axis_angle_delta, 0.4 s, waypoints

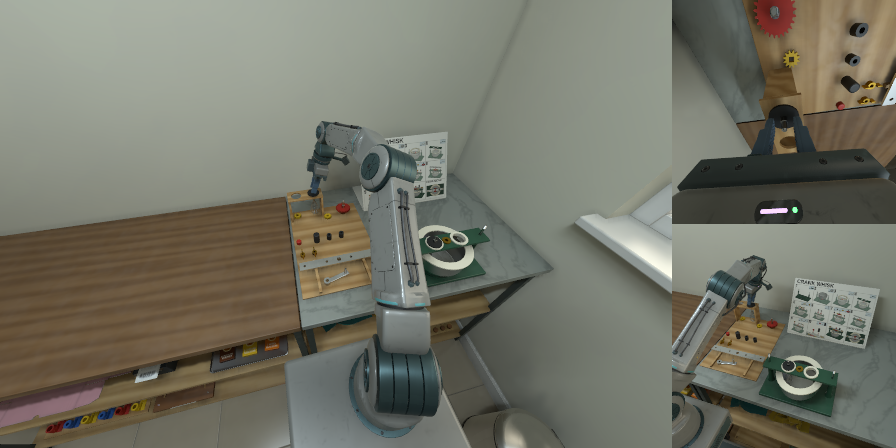R 727 38 157, 2 29 -96, -100 8 0, 26. Base. Head -14 46. Camera 2 130 696, 68 -17 -72, -25 -97 0

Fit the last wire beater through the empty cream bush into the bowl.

position: 0.0 0.1 -0.8; rotation: -0.13 -0.94 0.32 0.1; gripper: 0.0
base: 0.0 0.0 0.0
